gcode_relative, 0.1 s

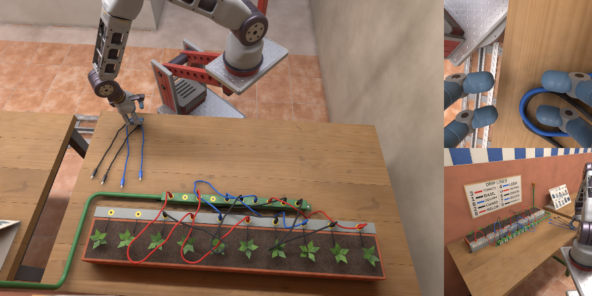R 92 -465 21, 3 27 -96, 76 -63 -15, 41, tips 19 -28 131, 18 28 131, -18 25 130, -18 -28 131. Base. Camera 810 -716 939, -33 36 -87, 72 69 1

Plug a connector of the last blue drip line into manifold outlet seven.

G91 G1 X14.9 Y-12.3 Z6.2 A-0.5 B-0.1 C4.3 S40.2
M100 (middle) 0.0 1.4 1.4
